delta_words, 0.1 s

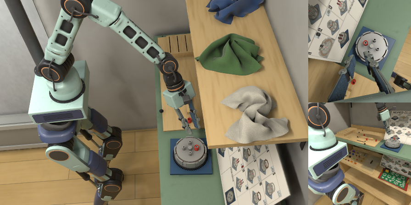R 40 1123 789, 28 91 -31, -78 2 -63, 28. Base. Camera 2109, -7 77 63, 100 9 0

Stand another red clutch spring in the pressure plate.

R left 13 down 9 away 65 cw 4 B500500500
